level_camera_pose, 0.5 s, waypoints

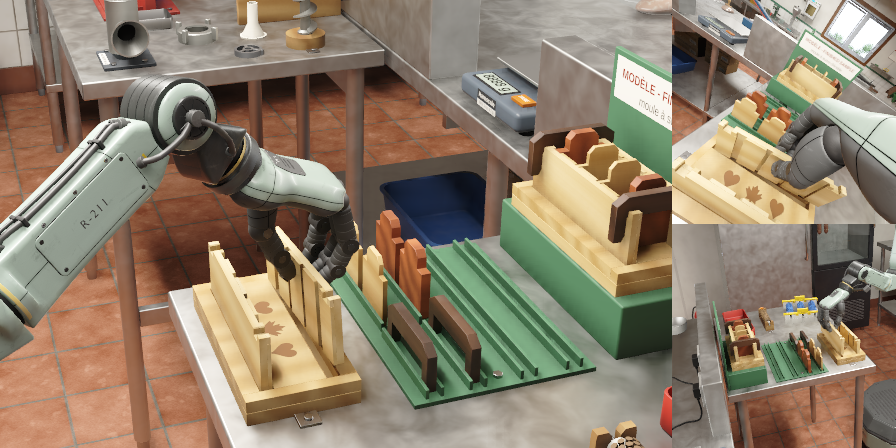R -40 588 1071, 5 99 15, 92 -11 39, 7, tips 20 40 149, 27 66 150, 5 66 150, -16 66 145. Base. Camera 694, 0 45 89, 100 0 0
R490647518505599515592489539007t500500500i500500500m500500500r500500500 B500500500

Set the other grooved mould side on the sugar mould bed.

R491649518503599516593492535000t501515495i499490496m500495497r500499499
